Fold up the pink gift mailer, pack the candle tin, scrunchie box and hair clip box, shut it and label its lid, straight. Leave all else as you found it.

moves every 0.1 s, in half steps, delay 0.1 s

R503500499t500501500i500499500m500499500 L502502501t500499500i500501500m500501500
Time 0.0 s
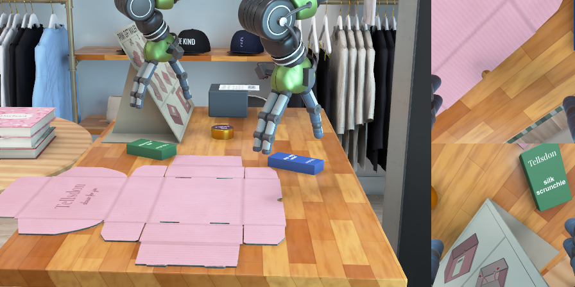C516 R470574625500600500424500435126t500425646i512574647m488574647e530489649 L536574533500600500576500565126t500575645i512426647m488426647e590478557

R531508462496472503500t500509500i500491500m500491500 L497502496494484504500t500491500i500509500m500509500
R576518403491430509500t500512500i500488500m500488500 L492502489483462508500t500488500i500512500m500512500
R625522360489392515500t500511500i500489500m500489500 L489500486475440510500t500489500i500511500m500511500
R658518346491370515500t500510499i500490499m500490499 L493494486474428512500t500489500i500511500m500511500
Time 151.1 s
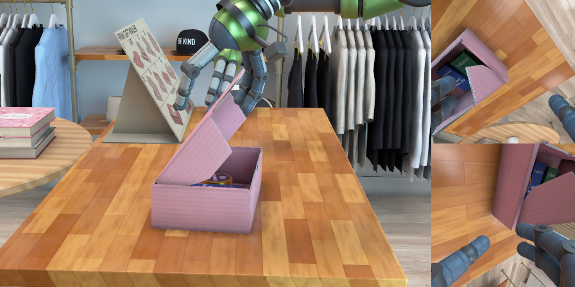C516 R497569576477573436517438424028t500477645i512522647m488522647e596507577 L499544478472595518419487442100t500559646i512442647m488442646e613503463

R408536417 L430458540435570478500
R421536386 L447466533450556483500
R428536371 L470480517469534490500
R443528391 L489492506
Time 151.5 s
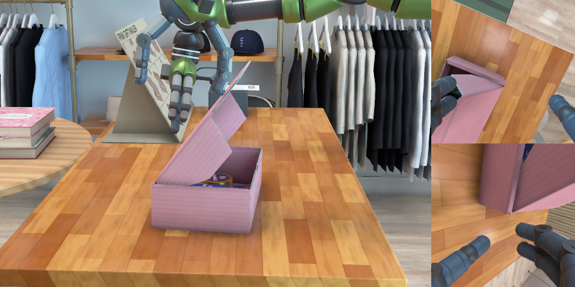C516 R480575565493567427517428432028t500477645i512522647m488522647e570505581 L487538485487599489403485483100t500559646i512442647m488442646e592507466

R467518434
hold
hold
hold
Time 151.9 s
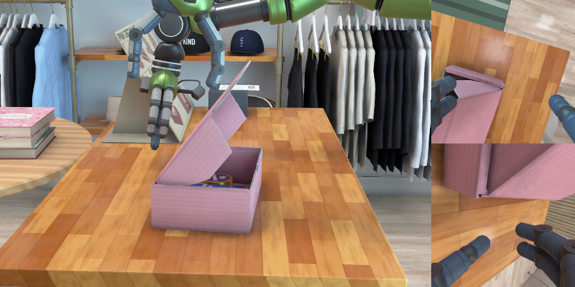C516 R472579551493568427517428432028t500477645i512522647m488522647e562503579 L485537485488598485401486490100t500559646i512442647m488442646e588507467

hold
hold
R502504496 L504502502502504501500
R501514483 L510502516513520500500
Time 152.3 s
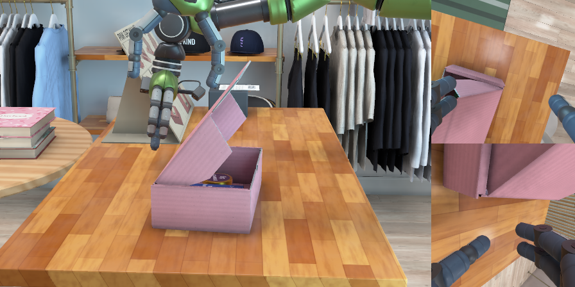C516 R472579551492568427517428432028t500477645i512522647m488522647e562503579 L486537485488598485401486490100t500559646i512442647m488442646e588507467

R501528465 L516504536524538500500
R501536454 L521502563526540501500
R502540448498500499500 L523500588520530500500
R500542447 L523500610511516501500
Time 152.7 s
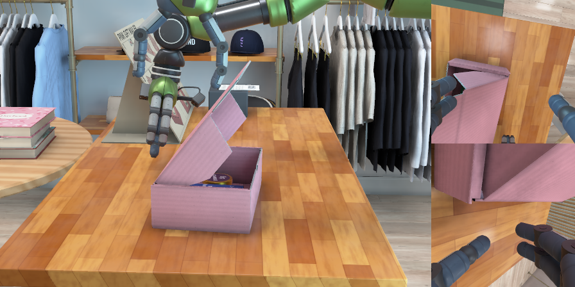C516 R472582547493568427517428432028t500477645i512522647m488522647e561503578 L487537491486599497401487504100t500559646i512442647m488442646e592507466

R501542450497498501500 L521502625
R510534465 L520502633
R518522480 L527506632
R519512493 L554530611501500494500
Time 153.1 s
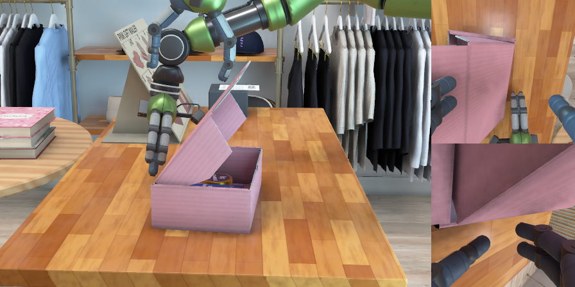C516 R473589538493567426517428433028t500477645i512522647m488522647e557502575 L490537510486599502402486510100t500559646i512442647m488442646e588507466

R512506497 L583558583501500489500
L590576544500500487500
L577580514500500487500
L561578498500500487500
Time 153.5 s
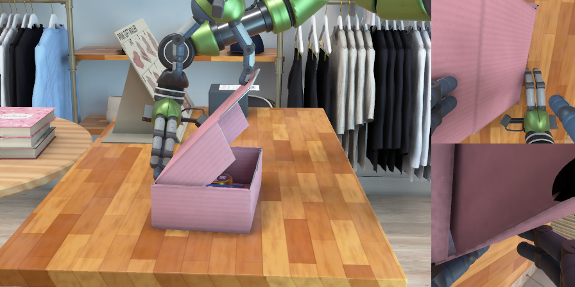C516 R475590538493567426517428433028t500477645i512522647m488522647e559502575 L501544526490600501401490511099t500559646i512443647m488442646e587507466

L552580493501500489500i500498500
L545584494501500489500
L540586494500500491500
L533588496498500490500
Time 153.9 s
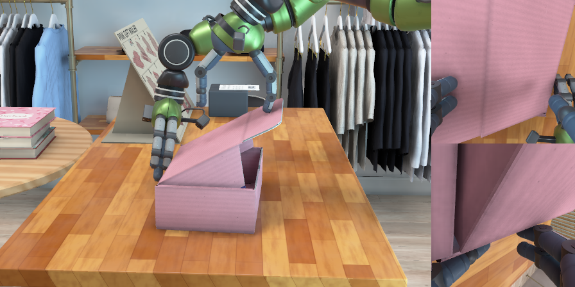C516 R475590537493567426517428433028t500477645i512522647m488522647e558502575 L510557526497600501401497510099t500559646i512443647m488442646e590507462

L528588497500500491500
L523590498i500498500
L519586498501500498500i500497500
L514568498502500510500
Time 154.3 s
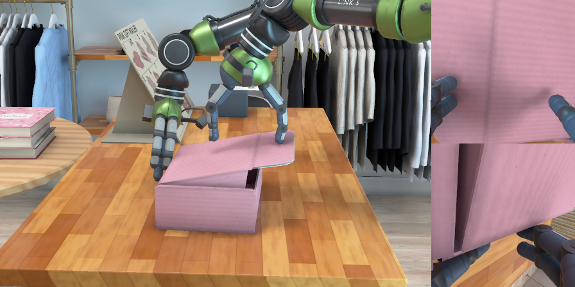C516 R475590538493567426517428433028t500477645i512522647m488522647e559502575 L515572525503600500401503510100t500559646i512443647m488442646e591507461

L510546498503500521500
L507530499503500530500i500499499
L504524500504500535500
L500522500503500532500
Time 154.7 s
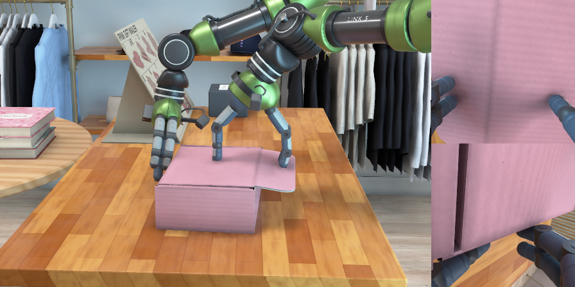C516 R475590538493567426517428433028t500477645i512522647m488522647e559502575 L517580525494600501401494510100t500559646i512441647m488442646e592506459

L502518501503500530500i500501500
L520506496503500530500m500500501
L543494494503500532500
L560492490504500535500i500501501
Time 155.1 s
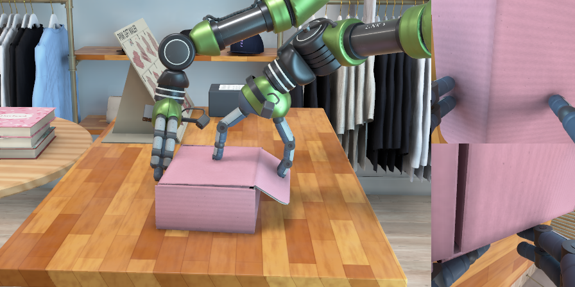C516 R475590538493567426517428433028t500477645i512522647m488522647e558502575 L517582525477597503403477510101t500559646i512441646m488441646e593506455

L564498490505500537500i500501501
L550514492505500542500m500501501
L530524497505500542500
L513522501505500531500
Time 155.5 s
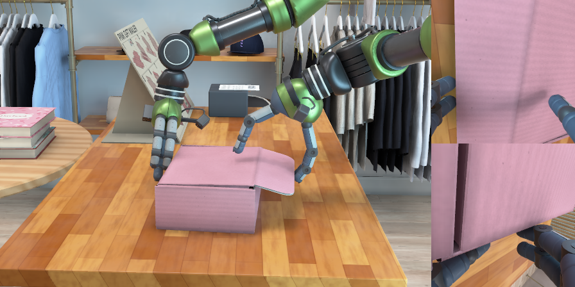C516 R475590537493567426517428433028t500477645i512522647m488522647e558502575 L526582524458591505410458509101t500559646i512442647m488442647e592504446

L505514503503500517500m500500499
Lm500500499
Lt500497500
hold
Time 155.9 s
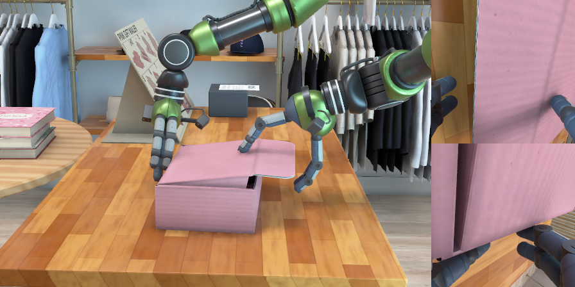C516 R475590538493567426517428433028t500477645i512522647m488522647e558502575 L527584524446584506417446508102t500561645i512442647m488442647e589505446

Lt500496501
R503502499 L495500502
R506502496500498500500 L485496504500498500500t500496501
R509502495 L472492507500496500500
L464486507499496497500
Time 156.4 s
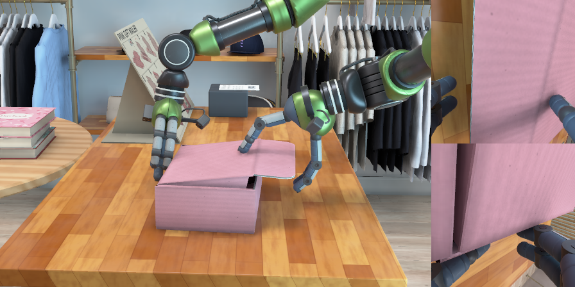C516 R475590537493567426517428433028t500477645i512522647m488522647e559502575 L526584524446584506416446508100t500559646i512442647m488442646e589505447

L460476506500498496500t500501500
L460466506500500491500
L461458504
L461452504500500496500
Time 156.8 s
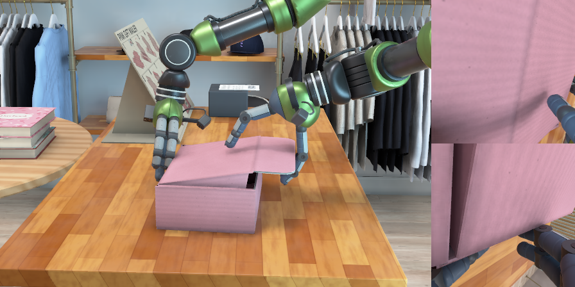C516 R476590537494567426518428433027t500477645i512522647m488522647e559502575 L520580525448585505415448507099t500558646i512442647m488442646e591505449

L458454505i500501500
R506506501501498498500 L450464508501500503500m500502501
Ri500504500 L445478509501500507500m500503502
L438488511500500513500i500504501m500505502
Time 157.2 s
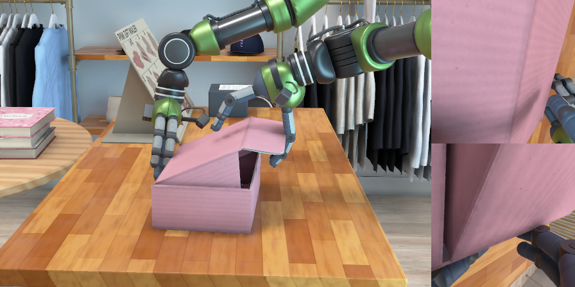C516 R475589537493567426517428433026t500477645i512519646m488522647e558502575 L514572525450587505414450507102t500558646i512439646m488439645e594505449

Ri500505500 L438494511501498521500i500505501
L438494509503498528500m500506502
Ri500504501 L443494509503498532500
Ri500504501 L446496508503500532500
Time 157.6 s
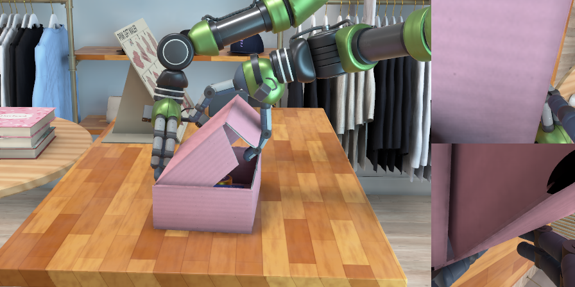C516 R475590537494567426517428433027t500477645i512521646m488522647e558502575 L503570527442582506419442507100t500558646i512443647m488441647e593506454

L457500506503500528500
L473502505i500499500m500503500
Ri500503501
Li500498500
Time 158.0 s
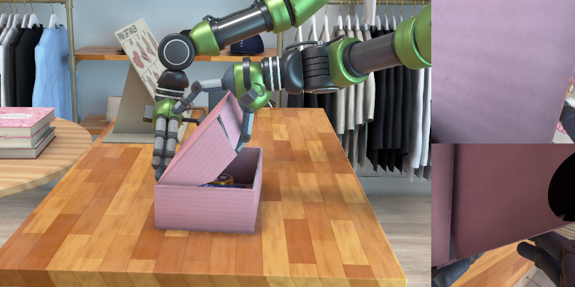C516 R476590537495567426517428433028t500477645i512522646m488522647e558502575 L495569528430572507429430506098t500558646i512444647m488443647e591507458

Lm500501500
hold
Ri500502501 L507502499m500499500
L540496494500500496500
L578488490499500488500
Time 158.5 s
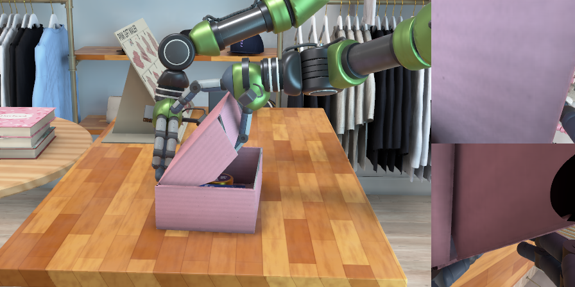C516 R476590537495567426518428433028t500477645i512523647m488522647e559502575 L495569528430571507429429506099t500558646i512442647m488444647e590507459

Ri500501500 L611478485498500481500
L623468482497500474500
L619456483497500470500m500499500
Ri500499500 L604442485496500467500
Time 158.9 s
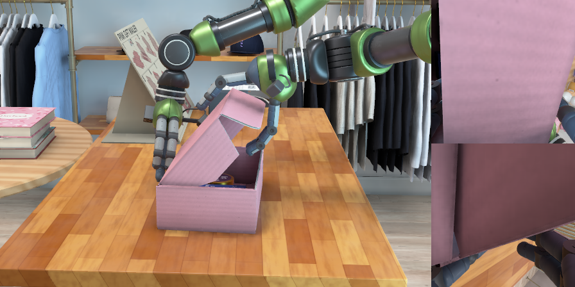C516 R476590537495567426518428433028t500477645i512524647m488522647e559502575 L510566526436576506424436506099t500558646i512442647m488443647e593505449

L570430491495500458500
L536424495495500449500
L498434499496500447500
L476452504496502452500
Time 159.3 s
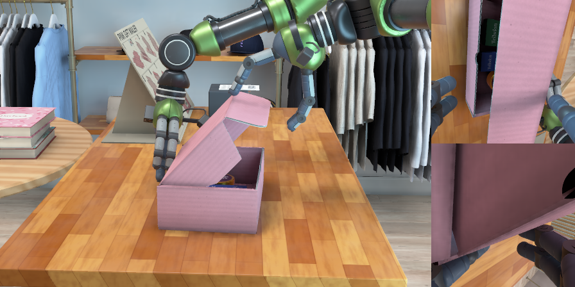C516 R476590537495567426518428433028t500477645i512523647m488522647e559502575 L523555524455589504411455507100t500559646i512442647m488442647e594503441

L475474506497502468500
L485488504
hold
L500500500
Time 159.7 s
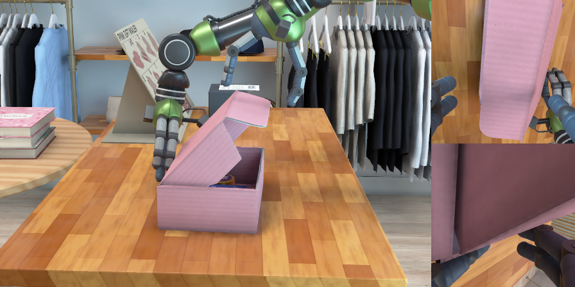C516 R476590537495567426518428433028t500477645i512523647m488522647e559502575 L520549525475597503403475508100t500559646i512442647m488442647e596504448

hold
L502502501500500500500
hold
hold
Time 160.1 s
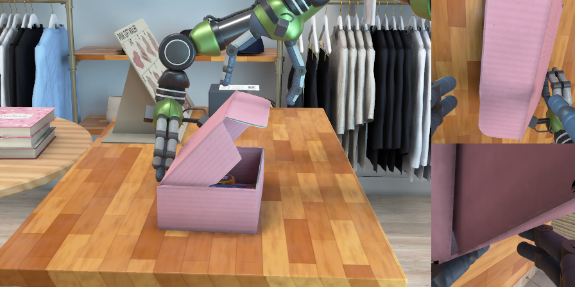C516 R476590537495567426518428433028t500477645i512523647m488522647e559502575 L520549525476597503403476508100t500559646i512442647m488442647e596504449

L484516501497500474500t500492500i500508500m500507500
R503502499 L465530504496500447500t500489500i500511500m500511500
L446540506494500429500t500489500i500511500m500511500
R503502499 L442540510495502425500t500489500i500511500m500511500
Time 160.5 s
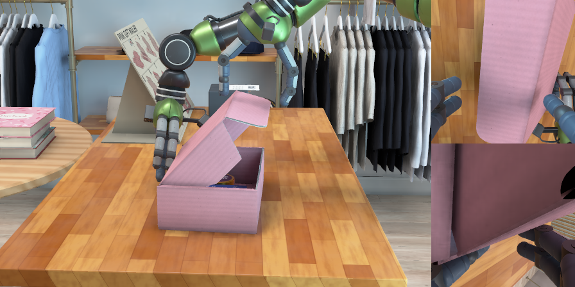C516 R476590537495567426518428433028t500477645i512523647m488522647e559502575 L517552525493600501401493508085t500551646i512449647m488449647e594506454

Ri500499499 L449536509496502443500t500498500i500502500m500502500
R504502497 L464530507t500489499i500509500m500508500
R506502496 L484526501499502497500t500496500i500504500m500504500
R508500497 L499526497501500521500t500491499i500508499m500508499
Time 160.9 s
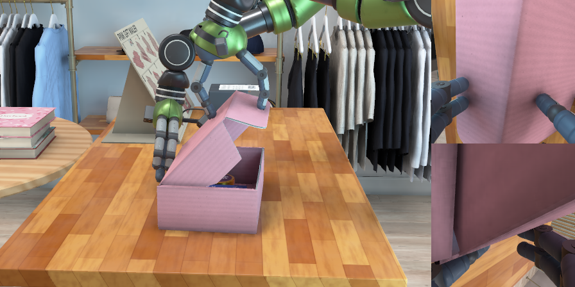C516 R476590537495567426518428433027t500477645i512522646m488522647e559502575 L509558526523597499403523509069t500542646i512456647m488456647e581507471

L508530497503500532500t500499500i500503500m500503500
L510534498504500539500t500495500i500506500m500507500
Ri500502501 L506538501506500540500t500495500i500506500m500506500
L504542502505500542500
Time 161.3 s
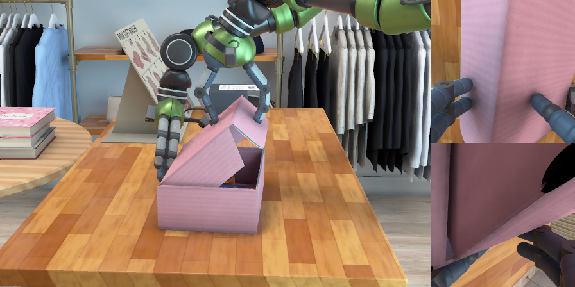C516 R477590537494567426518428433027t500477645i512520646m488522647e560503575 L510563526506600500401506509061t500537645i512460647m488460647e586507467

L502544501506500540500t500496499i500506499m500507499
Ri500502501 L499546502505500537500i500506499
R503502499 L497542501504500529500t500499500i500505500m500505500
L496538503501500521500t500502500i500503500m500503500
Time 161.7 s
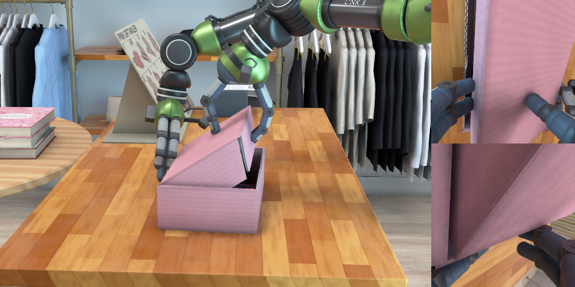C516 R477590537495567426518428433027t500477645i512521647m488522647e560503575 L509569526485599502402485508053t500533644i512463646m488462646e591507460

Ri500503500 L504532502501500516500t500503501
L513530500501500512500i500502500m500502500
L521526499501500503500i500501500
L522524499501500494500t500501500
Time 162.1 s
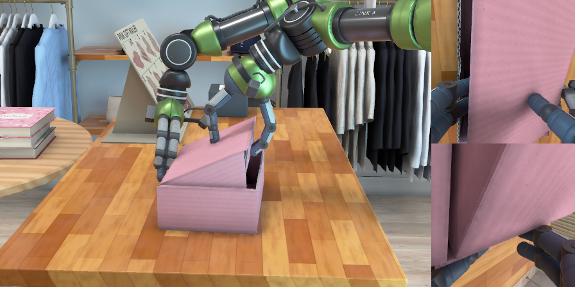C516 R477590537495567426518428433027t500477645i512521647m488522647e560502575 L510574526476597503403476509057t500536645i512462646m488462646e592506458

L519520498500500485500m500502500
L514518498498500481500
L510512498499500484500t500497500
hold
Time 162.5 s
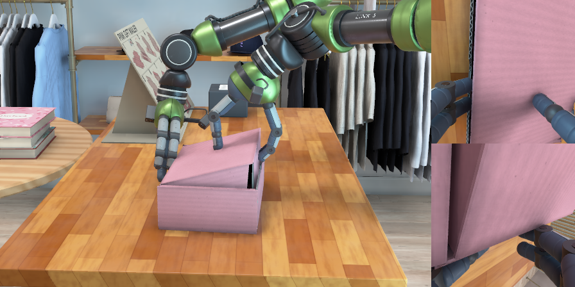C516 R477590537495567426518428433028t500477645i512522646m488522647e560503575 L513577526483598502402483509064t500541645i512461647m488460647e593506457

hold
hold
hold
L507508499498500481500t500496500m500503500
L509510500496500467500t500498500i500501500m500501500
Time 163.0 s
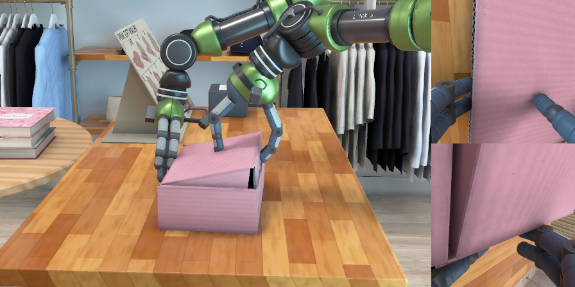C516 R477590537495567426518428433028t500477645i512522647m488522647e560503575 L513577526485599502402485509065t500542645i512461647m488460647e592506458

L507514499495500458500t500501500i500498500m500498500
L504516500496500456500t500501500i500496500m500497500
L503516499497500459500
L500514500496500465500
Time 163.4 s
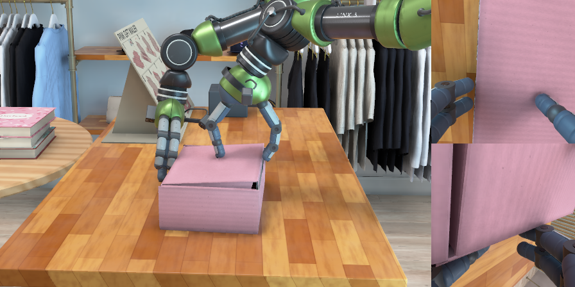C516 R477590537495567426518428433028t500477645i512523647m488522647e560503575 L514578526504600500400504509068t500544645i512460647m488459647e589507463

Ri500499500 L500510500498500477500i500499500
Lt500499501
hold
Ri500499500
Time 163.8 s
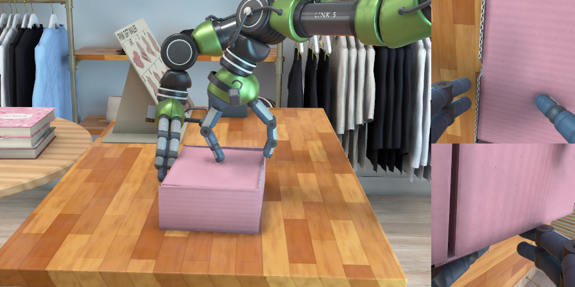C516 R477590536495567426518428433028t500477645i512523647m488522647e560502575 L514578526517598499402517509069t500544645i512458647m488458647e584507468

Ri500499500
hold
R496494500t500502500i500498500m500498500 L510506498t500494501i500505500m500505500
R484482501t500505499i500496499m500496499 L510490498
R476456509t500509497i500493498m500493498 L508466497t500495500i500505500
R478422518t500499500i500500501m500501500 L503436499t500495500i500505500m500505500
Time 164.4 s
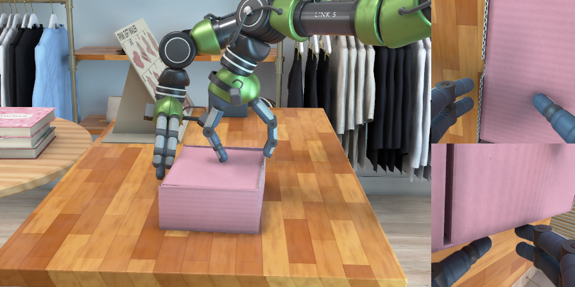C516 R476588537495567426518428433023t500480645i512520646m488520646e560503575 L514578526519598499402519509061t500540646i512461647m488461647e585507468

R486402520i500502501m500502501 L500432500t500495500i500505500m500505500
R496398514 L502454501t500495500i500505500m500505500
R499418506 Lt500495500i500505500m500505500
R502452501 Lt500495500i500505500m500506500
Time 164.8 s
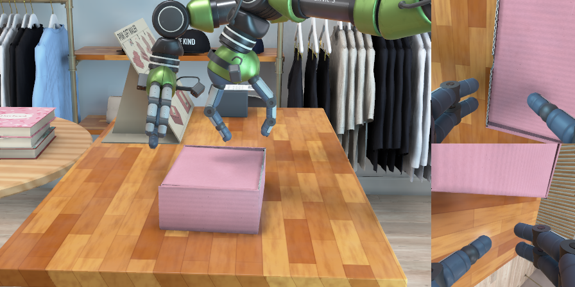C516 R473573540494567426518428433025t500479645i512520647m488520647e563503576 L514568526520598499402520509051t500535646i512466647m488466647e585507467

R500480500 Lt500495500i500505500m500506500
Lt500495500i500505500m500506500
R500500500 Lt500495500i500505500m500506500
L503502499t500495500i500505500m500506500
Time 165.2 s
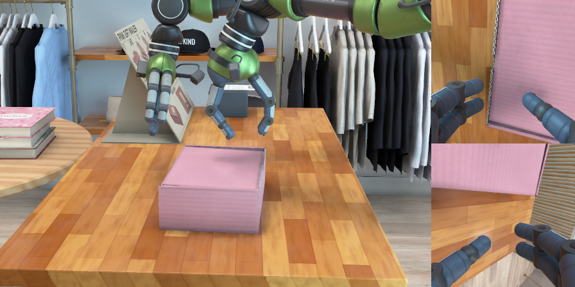C516 R473568540495567426518428433025t500478645i512521647m488521647e564504576 L514568526520598499402520509040t500529646i512472647m488473647e585507467

Lt500495500i500505500m500506500
Lt500495500i500505500m500506500
R503500499 Lt500495500i500505500m500506500
L504500500t500495500i500505500m500506500
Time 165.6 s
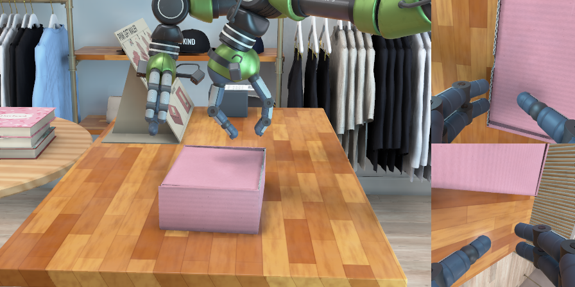C516 R473568540495567426518428433025t500478645i512521647m488521647e564504576 L514568526520598499402520509028t500523646i512477647m488480647e585507467

Lt500495500i500505500m500506500
Lt500495500i500505500m500506500
R503502499 L503502499t500495500i500505500m500506500
Lt500495500i500505500m500506500
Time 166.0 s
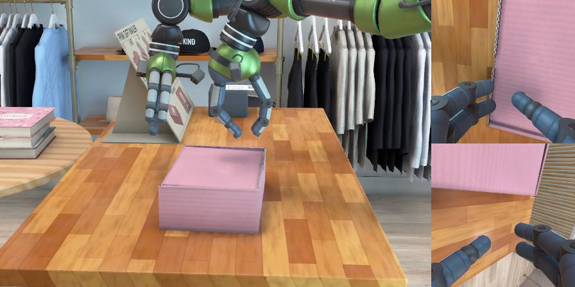C516 R473568540495567426518428433025t500478645i512521647m488521647e564504576 L515567526520598499402520509016t500517646i512483647m488486647e585507467

Lt500495500i500505500m500506500
Lt500495500i500505500m500506500
Lt500495500i500505500m500506499 B500498497
Lt500495500i500505500 B499490489
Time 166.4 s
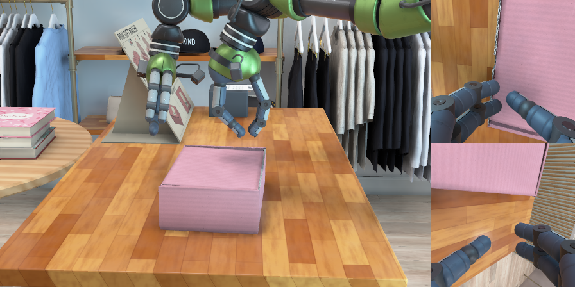C516 R473568540495567426518428433025t500478645i512521647m488521647e564504576 L515567526520598499402520509004t500512646i512488647m488493647e585507467

Lt500495500i500505500 B498477477
Lt500496500i500505500m500501500 B496464464
Lt500497499i500502499m500503499 B494454454
Lt500490495i500507497m500508497 B493446447
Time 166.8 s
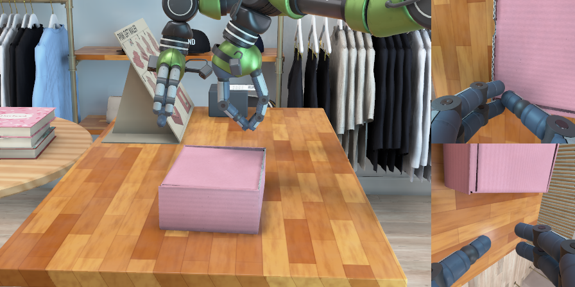C516 R476568560489568427512428431025t500478645i512521647m488521647e569504588 L517568543520598498403520517000t500507646i512494647m488495647e583507477

Lt500483491i500512494m500513494 B492443444
Lt500480488i500515492m500516491 B492443443
Lt500488494i500509496m500511495 B492446446
Lt500495498i500504499m500505498 B493452452
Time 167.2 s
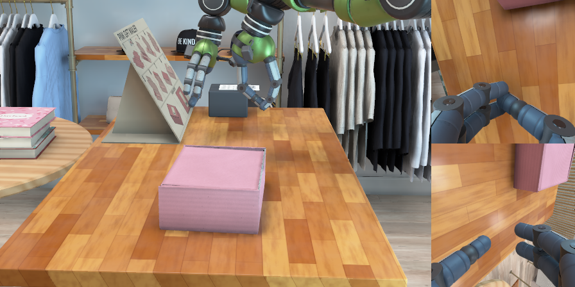C516 R491568608476567429501427431025t500478645i512521647m488521647e586504616 L528567584519598494408520533000t500502643i512497645m488498646e581507505

Lt500502501i500498501m500500501 B495462461
Lm500500499 B497473472
Lt500501500m500500499 B499485484
Lm500501499
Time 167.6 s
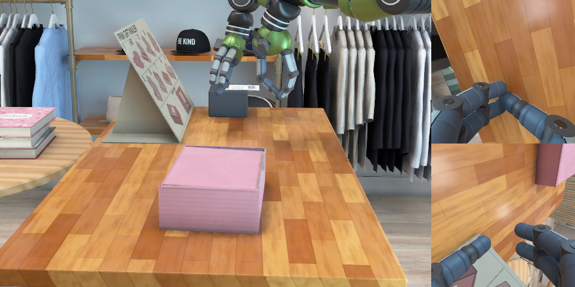C516 R504568634469567432494427432026t500478645i512521647m488521647e600504635 L538567607518598492412520542000t500504644i512495646m488497646e583507525

Li500501500
hold
hold
hold
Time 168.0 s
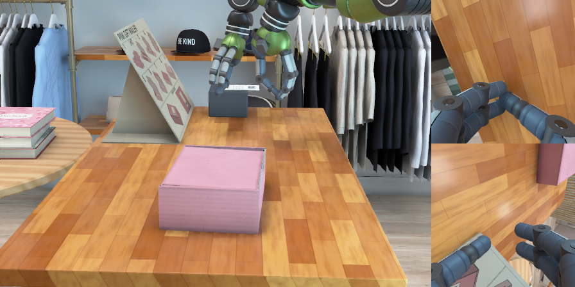C516 R503568633469567433493428431026t500478645i512521647m488521647e601504637 L537568605518598492412520542000t500504644i512495646m488496646e583507527

hold
hold
hold
hold
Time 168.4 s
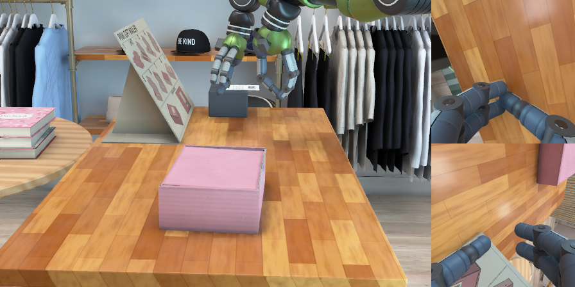C516 R504568635469567433493428431026t500478645i512521647m488521647e601504637 L538567607518598492412520542000t500505644i512496646m488496646e583507527

hold
R547502522495510497500 L479502450499476493500
R596502549488520497500 L459502404498454486500
R634504567485526495500 L442502365496436480500
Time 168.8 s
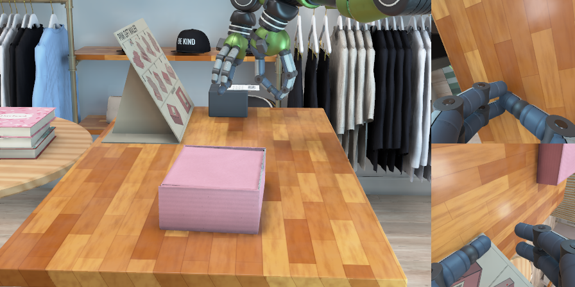C516 R506568636468566433491427433026t500478645i512521647m488521647e603504637 L536568603521598493410522537000t500505644i512496646m488496646e583507526

R645502572484528497500 L438502354494430480500
R646502570484528497500 L437502351497428479500
R643502571483530499500 L435504350499428478500
R643504571483530499500 L434504348501428478500
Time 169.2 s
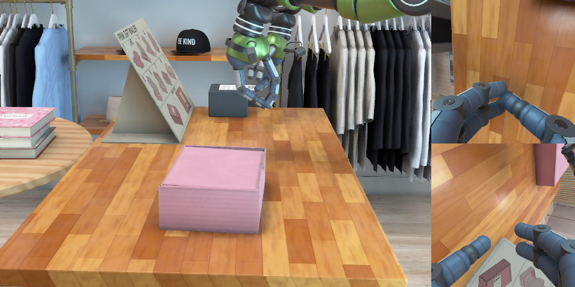C516 R530568649458561433479421442026t500478645i512521647m488521647e621507633 L526567579534594503406534499000t500505644i512496646m488496646e589507522

R643504571481530498500 L434504348501428478500
R643504571483528499500 L434502348503430479500
R636504573482528500500 L437502347507430481500
R595504580482530500500 L437502347509428480500
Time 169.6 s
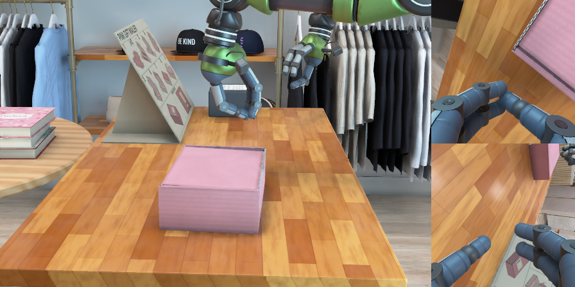C516 R554568661446554435470416455026t500478645i512521647m488521647e631507624 L515567555541589521419546463000t500505644i512496646m488496646e590507526

R542504590481532502500 L438504345511428481500
R486504610479534501500 L437504347512428484500
R450504625479538503500 L437504347514430484500
R431504633478540505500 L437504347517428488500
